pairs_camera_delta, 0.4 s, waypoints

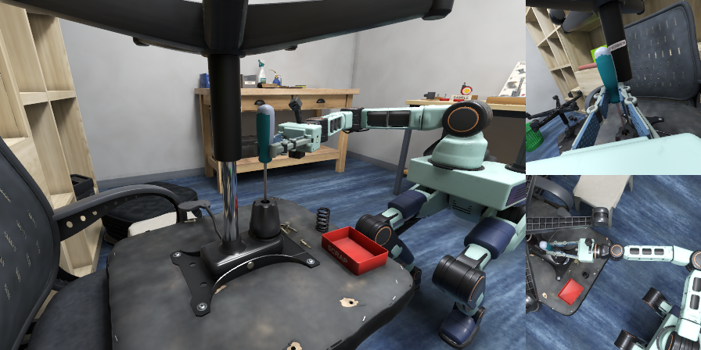R 12 -54 501, -52 28 -81, -86 -19 48, 21. Base. Camera 886, 0 -94 -33

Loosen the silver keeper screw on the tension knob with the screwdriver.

position x=-4 y=+3 z=+2 rotation rx=+0.6 ry=-20.1 rz=-7.4 grip=-21 | base forward=+0 left=+0 turn_left=+0.0
